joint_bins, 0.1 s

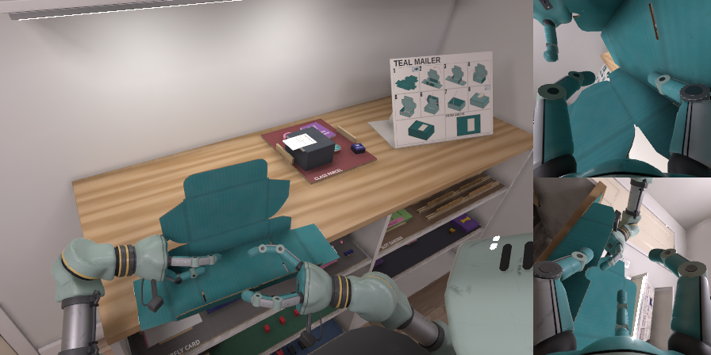R joints 4 26 -25 134 -132 35 145, 414 -10 94, 55 83 8, -10 -3 99, 87, tips 0 -53 146, 44 25 146, -44 25 146. L joints 44 18 -21 78 -117 105 88, 546 35 58, -7 -94 -34, -5 34 -94, 84, tips 0 49 146, 44 -25 146, -44 -25 146. Torso joints 256. Base. Camera 67 169 650, 68 -40 -62, -49 -87 3

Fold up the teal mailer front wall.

144 128 126 126 119 153 133 149 128 129 128 128 128 128 128 128 128 128 128 128 128 128 128 128 172 128 128 128 128 128 128 128 128 128 128 128 128 128
